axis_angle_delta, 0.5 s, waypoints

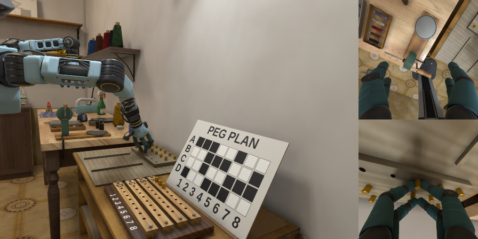R 588 -319 50, 44 -7 -90, 16 99 0, 8, tips 18 -12 131, 19 12 131, -19 5 129, -19 -8 129. L 480 111 340, 0 0 -100, 0 -100 0, 112, tips 19 66 131, 19 -66 131, -19 -66 131, -19 66 131. Base. Camera -326 -1101 383, 83 54 -15, 55 -84 4

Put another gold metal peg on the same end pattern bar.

right position: 0.0 0.0 0.0; gripper: 1.1; thumb: 0.0 -0.2 0.0; index: 0.0 0.2 0.0; middle: 0.0 0.2 0.0; ring: 0.0 -0.2 0.0
left position: 0.0 0.0 0.0
base: 0.0 0.0 0.0
